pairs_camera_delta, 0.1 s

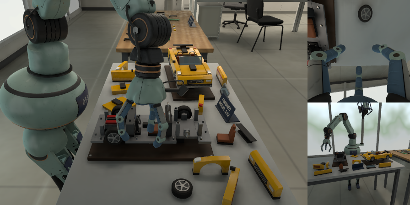R -23 80 648, -6 95 31, -32 27 -91, 75, tips 0 -45 147, 39 23 147, -39 23 147. Base. Camera 550, 0 -87 -49

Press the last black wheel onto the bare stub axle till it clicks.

position x=+11 y=+12 z=+1 rotation rx=-2.5 ry=-21.3 rz=-4.0 grip=+1 thumb thumb_x=+0 thumb_y=+0 thumb_z=+0 index index_x=+0 index_y=+0 index_z=+0 middle middle_x=+0 middle_y=+0 middle_z=+0 | base forward=+0 left=+0 turn_left=+0.0
